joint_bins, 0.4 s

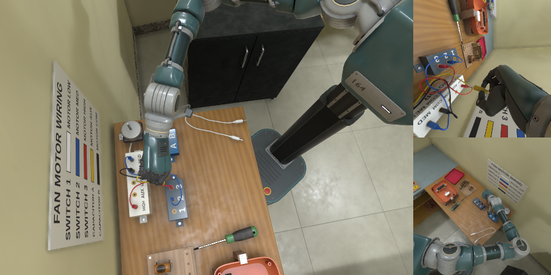R joints 49 64 -66 102 72 -25 -57, 595 -213 184, 66 -11 -74, 21 98 3, 0, tips 17 35 106, 19 57 107, 6 45 63, -10 43 55, -22 42 51. Torso joints 823. Base. Camera 578 -34 865, -25 -22 -94, -77 64 6

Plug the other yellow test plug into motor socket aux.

93 89 154 80 53 175 133 0 128 128 128 128 128 128 128 128 128 128 128 128 128 128 128 128 128 128 128
